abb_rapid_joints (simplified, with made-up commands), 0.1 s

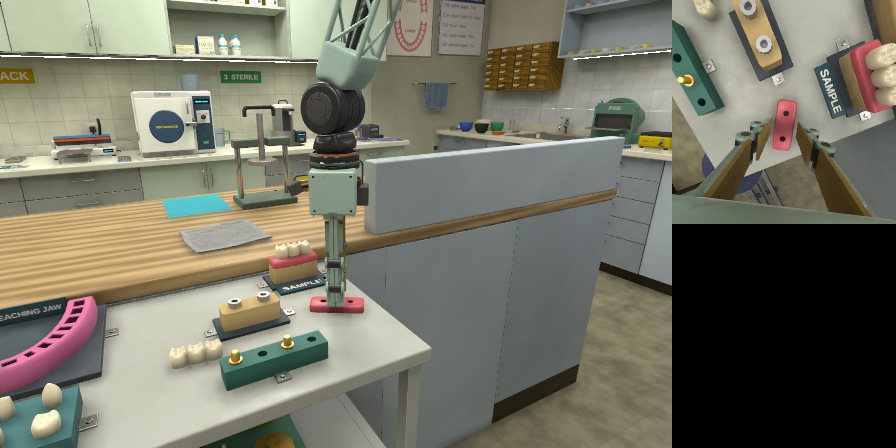R joints -30 40 117 0 23 151, 620 337 47, 0 0 -100, 86 -52 0, 51. Torso joints 165. Camera -17 657 408, 85 -43 -31, -45 -89 -1
MoveAbsJ [-29.8,40.2,116.6,-0.3,23.4,151.2], v10, fine, tool0;
g_MoveTo 51.1;
Set_torso [164.6];

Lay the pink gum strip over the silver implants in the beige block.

MoveAbsJ [-29.8,41.1,116.7,-0.3,22.3,151.2], v80, fine, tool0;
g_MoveTo 58.2;
